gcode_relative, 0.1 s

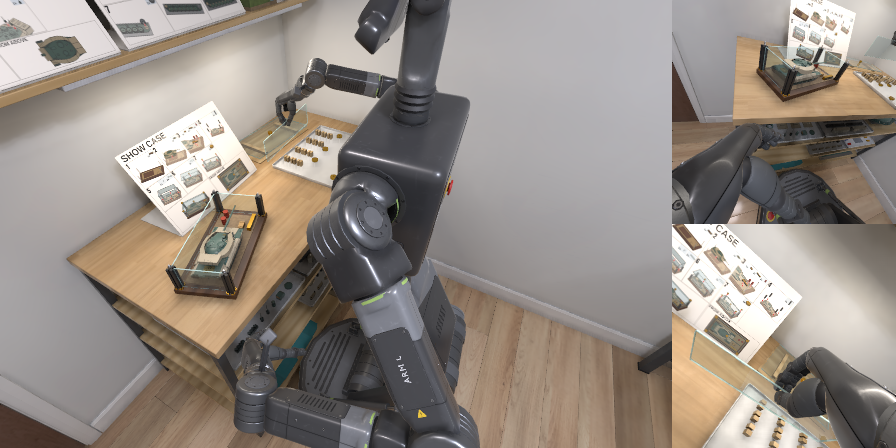R 506 -426 216, 8 0 -100, 100 1 8, 0, tips 15 41 124, 23 54 125, 6 54 125, -9 41 58, -20 38 54. L 153 258 55, -21 -72 -66, -97 9 21, 96, tips 15 12 123, 21 -106 124, 4 -106 125, -13 -107 122, -28 -104 102. Base. Camera -107 543 804, 28 -66 -70, -92 -40 1

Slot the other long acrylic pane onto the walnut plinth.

T1 G91 G1 X-4.8 Y22.4 Z-0.7 A-0.3 B-0.1 C1.3 S0.0
